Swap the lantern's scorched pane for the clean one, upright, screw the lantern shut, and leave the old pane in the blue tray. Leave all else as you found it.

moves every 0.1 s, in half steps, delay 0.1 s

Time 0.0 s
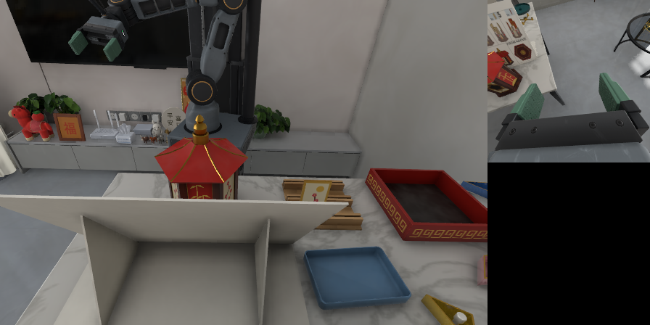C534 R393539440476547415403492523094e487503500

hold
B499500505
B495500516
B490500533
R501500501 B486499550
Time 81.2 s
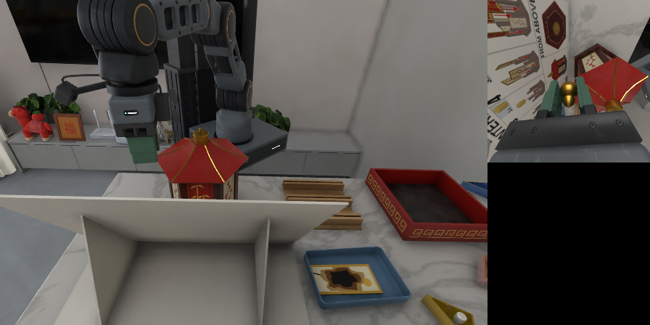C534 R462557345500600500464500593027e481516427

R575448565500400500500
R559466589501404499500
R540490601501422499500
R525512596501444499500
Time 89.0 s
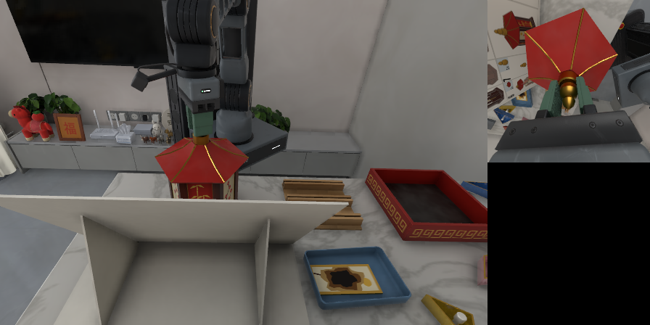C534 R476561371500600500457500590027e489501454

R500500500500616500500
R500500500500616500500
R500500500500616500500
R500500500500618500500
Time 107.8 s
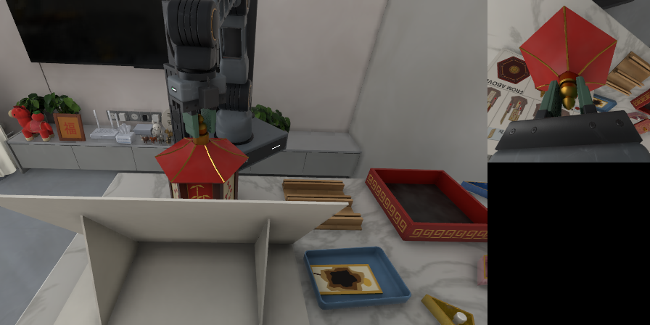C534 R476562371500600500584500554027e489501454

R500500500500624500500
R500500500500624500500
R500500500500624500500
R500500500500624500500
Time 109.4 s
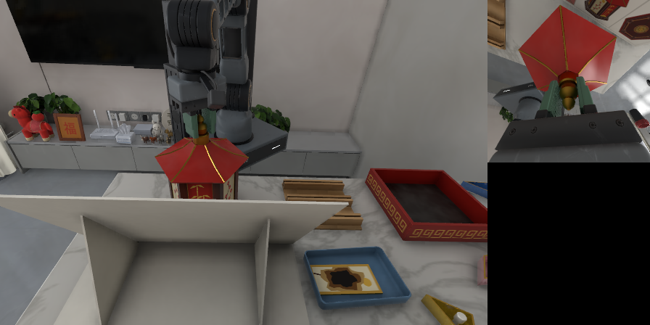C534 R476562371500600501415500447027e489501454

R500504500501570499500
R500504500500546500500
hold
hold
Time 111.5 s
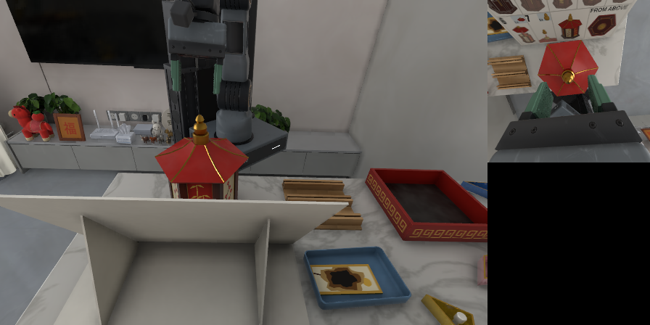C534 R476536368495592461401491492070e491498471

R497458484476500506500
R500482492
R500496497497498500500
R500500500
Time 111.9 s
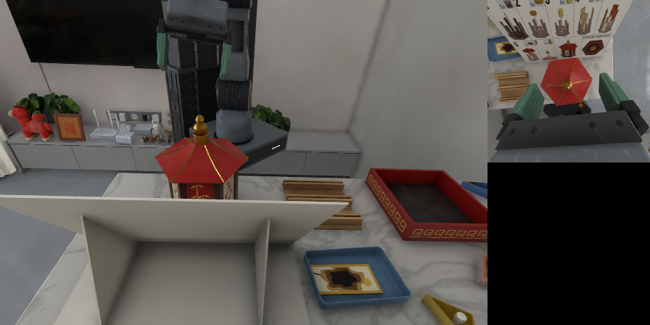C534 R476531366493587451401488493094e492498473

hold
hold
hold
hold
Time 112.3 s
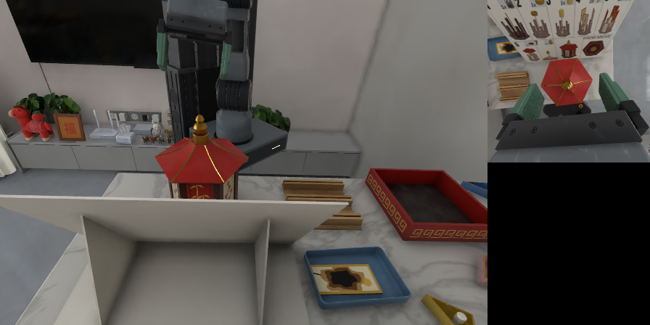C534 R476531366493587451401488492094e492498474

hold
hold
hold
hold
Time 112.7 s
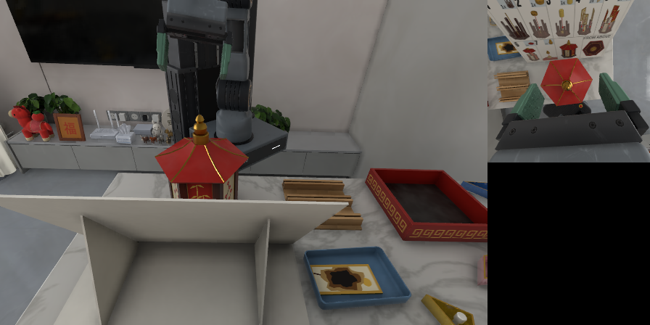C534 R476531366493587451401488492094e492498474

done
